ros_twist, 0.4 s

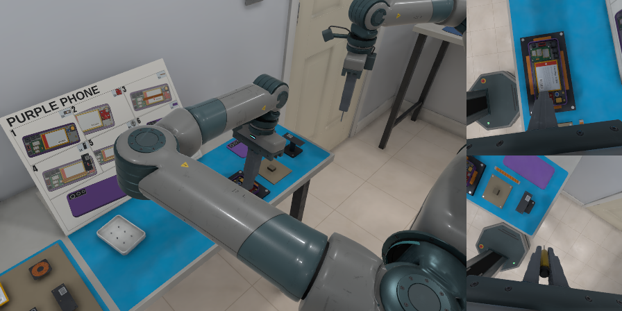R 461 -287 999, 0 0 -100, 36 -93 0, 14. L 513 55 882, 0 22 -97, 100 -2 0, 0. Base. Camera 83 537 1545, 53 -53 -66, -70 -71 0

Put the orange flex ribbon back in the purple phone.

right_twist: {linear: {x: -0.001, y: 0.000, z: 0.000}, angular: {x: 0.00, y: 0.00, z: 0.00}}
right_gripper: {position: 0.000}
left_twist: {linear: {x: 0.076, y: -0.116, z: 0.034}, angular: {x: -0.16, y: 0.00, z: 0.00}}
left_gripper: {position: 0.017}
cmd_vel: {linear: {x: 0.000, y: 0.000}, angular: {z: 0.000}}
